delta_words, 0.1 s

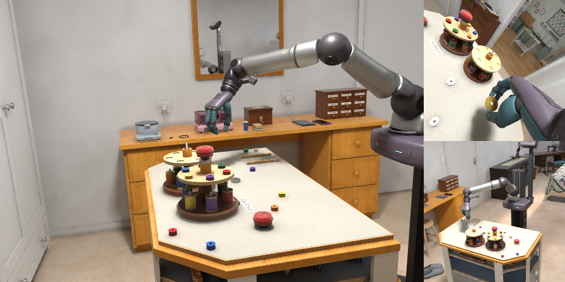R 16 269 1331, 1 100 0, -80 1 -60, 29, tips 15 25 124, 24 68 125, 6 68 125, -10 42 58, -22 41 52. Base. Camera 432, -1 23 97, 100 5 0

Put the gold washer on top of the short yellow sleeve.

R left 33 up 17 near 55 cw 5 close 15t501507499i499497499m500496499r500500499l500500500 B500500500
